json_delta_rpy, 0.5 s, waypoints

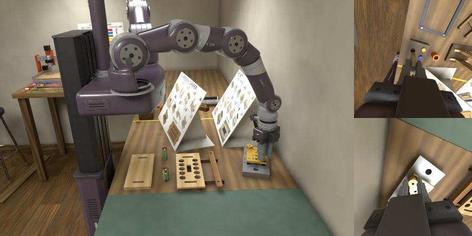R 526 -62 924, 0 1 -100, -87 -49 0, 23. L -2 605 1018, 0 0 -100, 100 9 0, 17. Base. Camera 188 -994 1488, 0 92 -39, 100 -2 -3

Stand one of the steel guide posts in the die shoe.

{"right": {"position": {"x": -0.4, "y": -0.7, "z": 0.2}, "rotation": {"roll": 0.0, "pitch": 0.3, "yaw": -53.6}, "grip": 0.33}, "left": {"position": {"x": -0.2, "y": -0.2, "z": 0.6}, "grip": 0.09}, "base": {"forward": 0.1, "left": -0.1, "turn_left": 0.0}}
